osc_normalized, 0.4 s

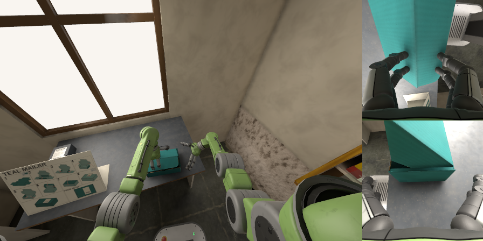R 553 -93 75, -2 75 -66, 100 3 0, 126, tips 19 -100 130, 18 101 130, -18 101 130, -18 -99 131. L 492 91 169, -5 0 -100, -100 -3 5, 59, tips 18 37 147, 18 -37 146, -18 -38 147, -18 37 147. Base. Camera 115 -12 892, 70 -10 -71, -14 -99 0

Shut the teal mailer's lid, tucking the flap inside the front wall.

[-0.004, 0.049, -0.026, 0.001, 0.001, 0.014, -1.00, 0.000, 0.001, -0.011, 0.000, 0.000, 0.000, 0.000, 0.000, 0.000, 0.000, 0.000, 0.000, 0.000, 0.000, 0.000, 0.000, 0.000, 0.000, 0.09, 0.000, 0.000, 0.000, 0.000, 0.000, 0.000, 0.000, 0.000, 0.000, 0.000, 0.006, 0.002, 0.000, 0.000, 0.000]
